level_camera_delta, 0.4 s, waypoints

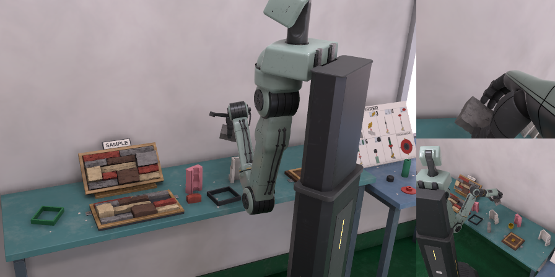R 116 774 1931, -8 90 42, 21 -40 89, 51, tips 19 18 149, 31 88 150, 8 88 150, -14 52 68. Base. Camera 1802, 1 39 92, 100 -2 0

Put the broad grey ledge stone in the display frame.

R352504441495472500485t502525496i499488498m500489497r500500500
